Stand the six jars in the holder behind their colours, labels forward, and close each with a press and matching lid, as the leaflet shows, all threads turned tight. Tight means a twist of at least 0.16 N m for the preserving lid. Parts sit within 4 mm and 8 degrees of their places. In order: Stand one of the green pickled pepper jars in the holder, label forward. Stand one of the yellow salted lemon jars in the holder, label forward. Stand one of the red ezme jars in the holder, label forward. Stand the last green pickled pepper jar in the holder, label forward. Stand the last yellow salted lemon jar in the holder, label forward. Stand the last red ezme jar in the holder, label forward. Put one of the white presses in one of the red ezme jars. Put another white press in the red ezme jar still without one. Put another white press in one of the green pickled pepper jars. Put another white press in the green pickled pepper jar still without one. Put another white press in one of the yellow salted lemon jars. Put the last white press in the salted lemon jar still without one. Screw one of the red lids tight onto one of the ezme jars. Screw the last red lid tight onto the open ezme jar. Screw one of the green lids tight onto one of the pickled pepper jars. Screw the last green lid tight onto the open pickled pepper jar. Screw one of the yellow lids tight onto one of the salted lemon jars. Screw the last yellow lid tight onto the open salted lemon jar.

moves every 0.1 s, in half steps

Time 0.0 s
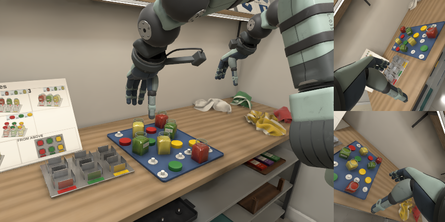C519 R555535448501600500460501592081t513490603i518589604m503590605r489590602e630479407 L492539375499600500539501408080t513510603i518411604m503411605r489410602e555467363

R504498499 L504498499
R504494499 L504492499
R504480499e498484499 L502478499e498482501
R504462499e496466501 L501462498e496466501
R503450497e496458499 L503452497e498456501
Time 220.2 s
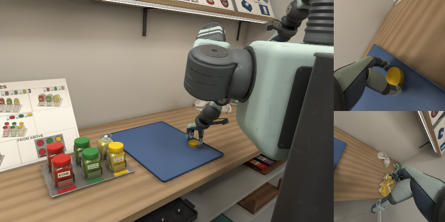C519 R601520477500600500495501600081t513490603i518589604m503590605r489590602e657457415 L540612485500600500548500413051t513494605i520430605m505430605r492466555e538501447

Li500505500m500505500
L499500498t500497500i500505500m500505500
Lt500501500i501500500m500505500
Lt500495500i500501500m500501500
Lt501488499i500504499m500503499r500500498
Lt501481498i499508499m500506498
Lm500507498r500500497
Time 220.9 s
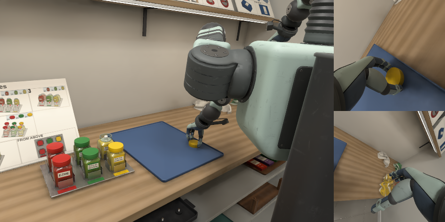C519 R601520477500600500495501600081t513490603i518589604m503590605r489590602e657457415 L540613485500600500548500413045t513491605i520434605m505433605r492466553e538501447

Lt501482498i499510499m500510498
Lr500500498
Li499510499r500500498
hold
Lr500500498
hold
L497500497r500499498
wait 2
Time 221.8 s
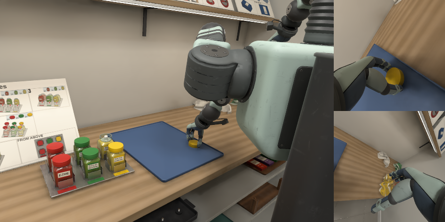C519 R601520477500600500495501600081t513490603i518589604m503590605r489590602e657457415 L540613485500600500548500413045t513492605i520434605m505434605r492465548e538501447

L498496499r500499499
L495476497500492500500
L488456493500482500500
L466452483501460502500
L445460474501438502500
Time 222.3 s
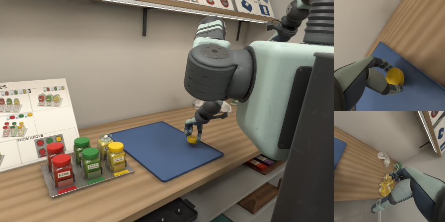C519 R601520477500600499495501600081t513490603i518589604m503590605r489590602e657457415 L537606483500600500561500421045t513492605i520434605m505434605r492464547e537495446

L430468468500426500500
L423474466500422500500
L421476465499422502500
L421476465499422502500
L421476465500422500500
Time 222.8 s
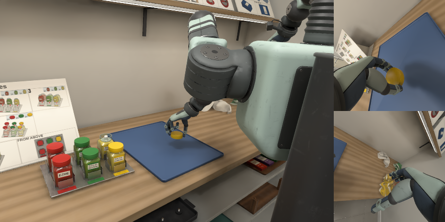C519 R601520477500600499495501600081t513490603i518589604m503590605r489590602e657457415 L517599475500600500598500481044t513492605i520434605m505434605r492464547e528492445

L421478465500422500500
L423478464499422502500
L423478464499424502500
L423476464498424501500
L423476464500422500500
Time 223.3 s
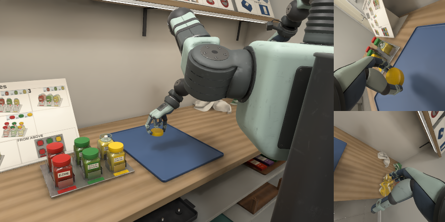C519 R601520477500600500495501600081t513490603i518589604m503590605r489590602e657457415 L496593465500600500586500551044t513492605i520434605m505434605r492464547e511492444

L423478464501424502500
L421478465499424502500e450506485
L423476464498422501500e451508483
L425476465500422500500e455506482
L423478464500424500500e458512485
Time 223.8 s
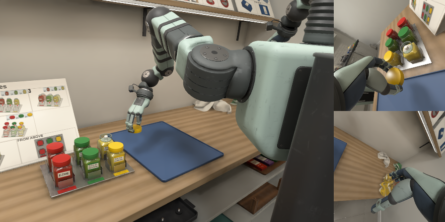C519 R601520477501600499495501600081t513490603i518589604m503590605r489590602e657457415 L475587456500600500529500596044t513492605i520434605m505434605r492464547e496493438

L425478464501426502500
L434480467501432502500
L444484473498444501500e477522492
L460488478498460501500t500481497
L477490486500474500500
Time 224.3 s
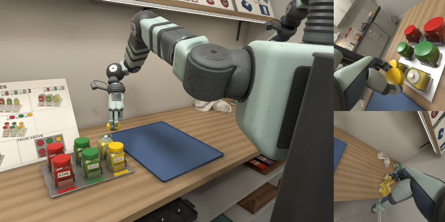C519 R600520476501600500495500600081t513490603i518589604m503590605r489590602e657457415 L458583449500600500473500596044t512492605i520434605m505434605r492464547e486497435

L491494492
L499498496501496502500
hold
hold
hold
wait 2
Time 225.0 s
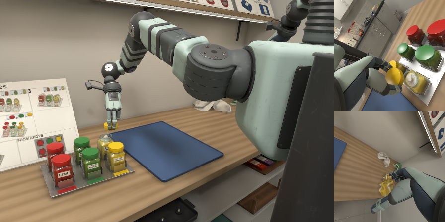C519 R601520477501600500495501600081t513490603i518589604m503590605r489590602e657457415 L456582448500600500467500595044t512491604i520434605m505434605r492464547e485498434

L505496496
hold
hold
hold
L498508494504500501500
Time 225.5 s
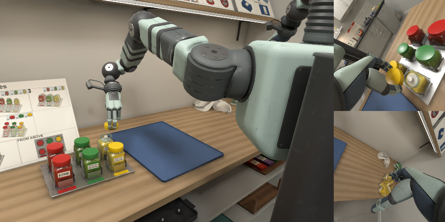C519 R601520477501600500495501600081t513490603i518589604m503590605r489590602e657457415 L456582448500600500468500595044t512491604i520434605m505434605r492464547e485497434

L492518494511500503500t502482498
L485520492516500506500
L485518490518500505500
L487518491514500504500
L493518496512500505500
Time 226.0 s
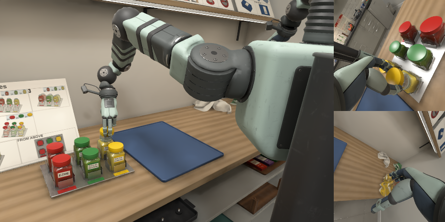C519 R601520476501600500495500600081t513490603i518589604m503590605r489590602e657457415 L452588447496599513468486594044t512492604i520434605m505434605r492464547e475496425

L498518501510500505500
L501518502507500502500
L499512504
L498506509496500499500
L496504509482500495500
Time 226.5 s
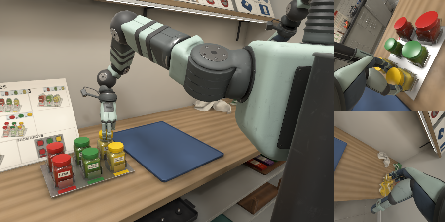C519 R601520476501600500495500600081t513490603i518589604m503590605r489590602e657457416 L451592448495599514468485594044t512492604i520434605m505434605r492464547e474498425

L500506506472500491500
L504510505479500492500
L506512498488500495500
hold
L502504493
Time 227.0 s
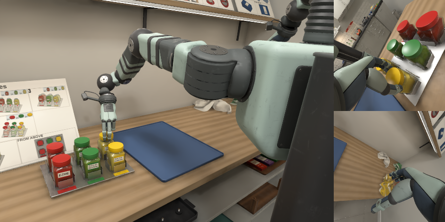C519 R601520476501600500495500600081t513490603i518589604m503590605r489590602e657457415 L452594449500600500467500595044t513492604i520435605m505434605r492464547e484509436

hold
hold
L501504496500546500500
L499504496500592500500
L499504498500610500500
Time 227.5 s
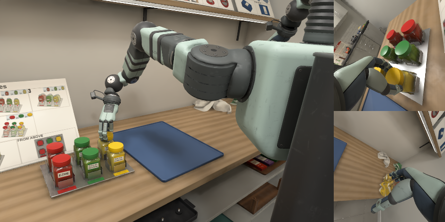C519 R601520477501600499495501600081t513490603i518589604m503590605r489590602e657457416 L451594449500600500509500600044t513492604i520435605m505435605r492464547e487504437

L499504498500612500500
L500504500499614498500
L500504500499612498500
L500504500502612499500
L502504499502612499500t499481498i500509499
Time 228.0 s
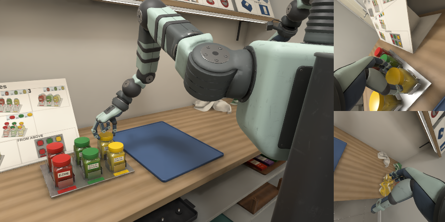C519 R601520476501600499495501600081t513490603i518589604m503590605r489590602e657457416 L450594449500600499590501543044t513492605i520435605m505435605r492464547e491489434

L504504501501612498500
L504504501501612498500
L506504500501604498500
L506504498501596498500
L508504498503592497500e447488440
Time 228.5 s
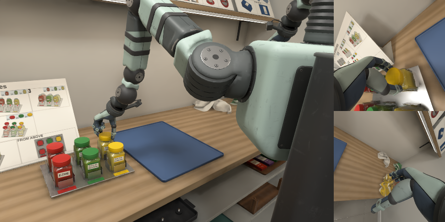C519 R601520476500600499495501600081t513490603i518589604m503590605r489590602e657457416 L451594450500600499587500451044t512492605i521435605m505434605r492464547e484480424

L508504498504590499500e445496439
L508504498502588499500e443508441
L508502498501592498500
L508502498501598498500
L508504498503604497500
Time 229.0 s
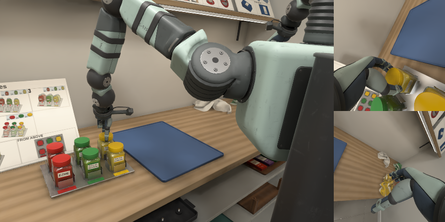C519 R601520476501600500495500600081t513490603i518589604m503590605r489590602e657457416 L451594450499600499520499402044t511492604i521435605m505434605r492464547e472481410

L508502498501608498500
L507502496501612498500t502481498
L507502496501612498500
L507502496501612498500
L507502494501610498500
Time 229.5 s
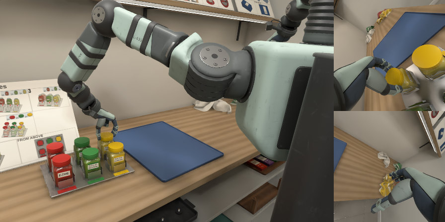C519 R601520476501600500495500600081t513490603i518589604m503590605r489590602e657457416 L452595450499600500426499433044t512492605i521435605m505435605r492464547e466494411

L507502494501610498500
L505502494501610498500
L505502494501610498500
L502502493501608498500
L503502495499574498500
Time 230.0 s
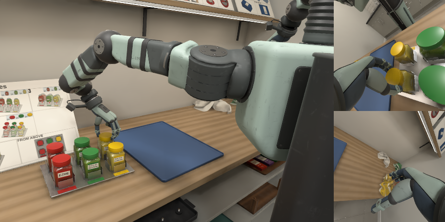C519 R601520477501600500495500600081t513490603i518589604m503590605r489590602e657457415 L452595449500600500403500525044t512492605i521436605m505435605r492464547e465512416

L505502496500530500500
L505502496t503480498i498508499m500507499
hold
Lt502483498i499507499m500506499
Lt501493500i500503500m500503500
Lt500501500i501500500m500501500
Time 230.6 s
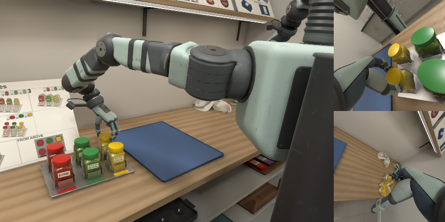C519 R601520476501600500495500600081t513490603i518589604m503590605r489590602e657457415 L452595449499600500405499532045t512493605i520435605m505435605r492464547e465514418

Li501500500m500499500
Li500499500
Lt500501500i500499500m500499500
Lt500502500i500497500m500498500
Lt500505500i500493500m500493500r500501502
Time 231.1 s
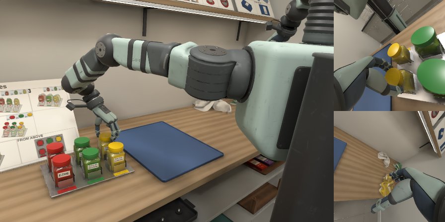C519 R601520476501600499495501600081t513490603i518589604m503590605r489590602e657457415 L452595449500600500405500531050t512496605i521433606m505433605r492464547e465514418

Lt500505500i500490500m500491500r500501504
Lt500503500r500501505
L503498497500496500500t500499500i499501500m501502500r500501506
L500496500500464500500t500495500m501505500
L498494501500424500500
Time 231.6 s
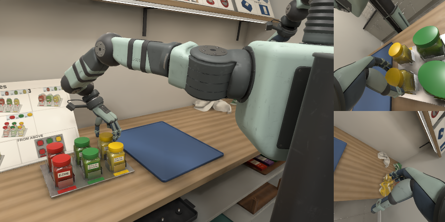C519 R601520477501600499495501600081t513490603i518589604m503590605r489590602e657457415 L452595449500600500402500521057t512498605i520427606m505428605r492466555e465513416

L500494500500434500500t500496500i500503500m500505500
L501496498500472500500t500496500i500504500m500505500
Lt500496500m500505500
Lt500496500i500504500m500499500
Lt500501500i500505500
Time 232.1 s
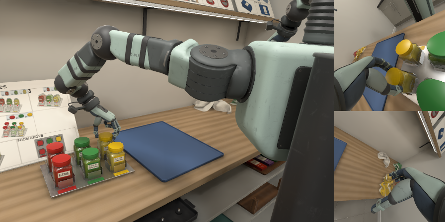C519 R601520477501600499495501600081t513490603i518589604m503590605r489590602e657457416 L451595449500600500400500491048t512493605i520432606m506432605r492466555e463509414

Lt500501500i500505500
Lt500496500i500502500m500502500
L503498497500502500500t501484499i500506499m500508499r500500498
L504498499502538499500t502473496i499511498m499513497e502516506
L504498499502582499500t502470494i499514497m499514496r500500497
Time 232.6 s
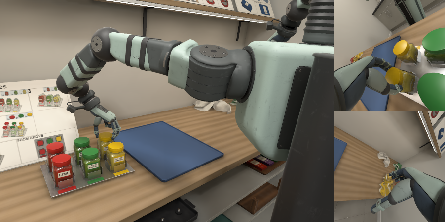C519 R601520476501600500495500600081t513490603i518589604m503590605r489590602e657457415 L451595449500600500401500511044t513491605i520435606m505434605r492466554e464510414

L504498499500606500500t502470493i498516496m499515496
L504498499500612500500t501470493i498517496m500515496r500500498
L504498499502608499500r500500498
L504500499502604499500t498470493r500500498e551512562
L503498497500580500500e553500553
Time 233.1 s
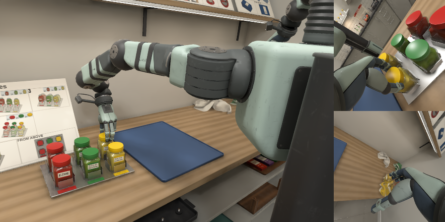C519 R601520476501600500495500600081t513490603i518589604m503590605r489590602e657457415 L451595449500600500452500588043t519490605i519434605m504435605r492466550e473517427

L503498497498540501500t493471493r500500498
hold
L501498498t488470492i500518496m501512496r500499498
hold
Lt495485498i501509499m501506498
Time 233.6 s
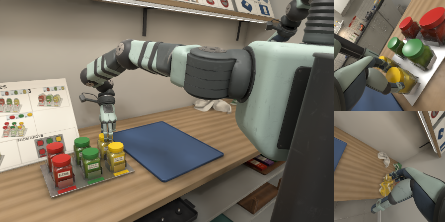C519 R601520476501600500495500600081t513490603i518589604m503590605r489590602e657457415 L451595449500600500460500592043t519491604i519435605m504435605r492465548e476517431

L504494499t501500500i499500500m500501500r500501501
Lt501501500i499499500m500501500e504494507
L504492499i499499500m500499500
L503480497500500500500m500500499e508476506
L503456497500496500500t499500500m500499500e509452504
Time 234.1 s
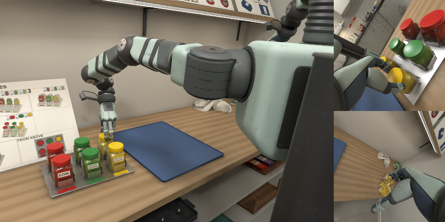C519 R601520477501600499495501600081t513490603i518589604m503590605r489590602e657457415 L451592450500600500460500592047t521492604i518432605m504434605r492466549e478514432

L503426497500484500500t500504500i500496500m500496500e502426491
L503400497500470500500t496506500i501492500m501491500r500500503
L503392497500464500500t494508500i501490500m501489500r500500504
L501400496500466500500t494508500i501489500m501489500r500500504
L501420498500474500500t496509500i501489500m501489500r500500504
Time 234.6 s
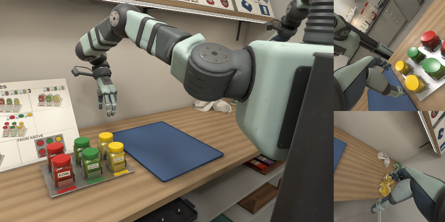C519 R601520476501600500495500600081t513490603i518589604m503590605r489590602e657457415 L451567449501600500437500578070t515502605i519419606m505420605r492467553e474494423

L504446499500482500500t497509499i501490499m500489500
L504470499498490501500t498507499m500492500
L502486499
hold
hold
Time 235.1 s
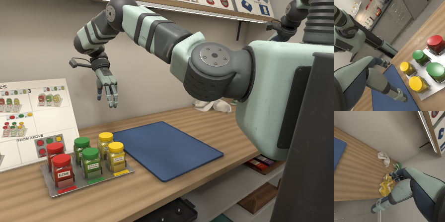C519 R601520477501600499495501600081t513490603i518589604m503590605r489590602e657457416 L451561450501600500432501574080t513510603i520412605m505411605r492467555e472490418

hold
hold
hold
hold
hold
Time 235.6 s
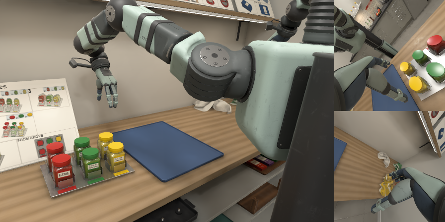C519 R601520477501600500495501600081t513490603i518589604m503590605r489590602e657457415 L451561450501600500432501574080t513511603i520412605m505411605r492467555e472490418

L503498497
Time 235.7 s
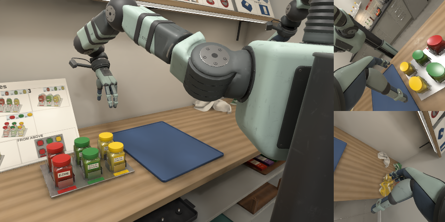C519 R601520477501600500495501600081t513490603i518589604m503590605r489590602e657457415 L451561450501600500432501574080t513511603i520412605m505411605r492467555e472490418

done
